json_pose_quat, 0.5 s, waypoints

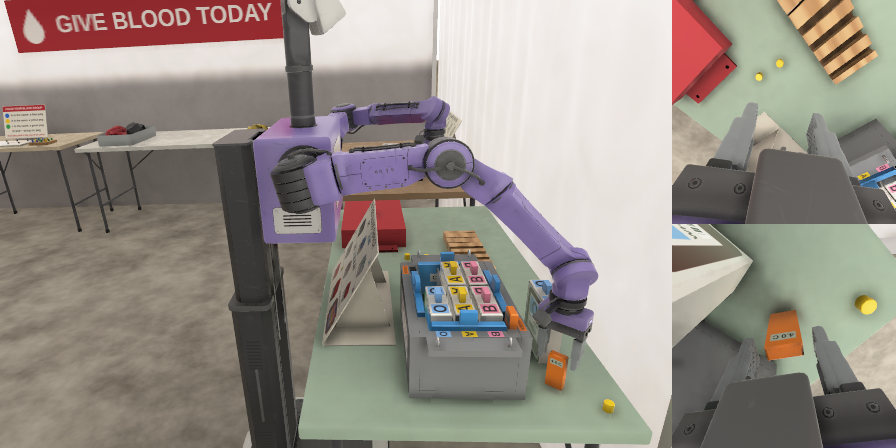R 609 -273 81, 0 0 -100, 75 -66 0, 58. L 420 379 316, 0 0 -100, 64 -77 0, 54. Base. Camera 215 -1118 724, -8 93 -36, 100 7 -5
{"right": {"position": [0.609, -0.273, 0.081], "rotation": [0.000, -0.911, -0.412, 0.002], "gripper": 0.058}, "left": {"position": [0.420, 0.379, 0.316], "rotation": [0.001, -0.940, -0.341, -0.002], "gripper": 0.054}, "base": [0.000, 0.000, 0.000]}

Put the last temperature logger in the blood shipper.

{"right": {"position": [0.608, -0.274, 0.079], "gripper": 0.025}}
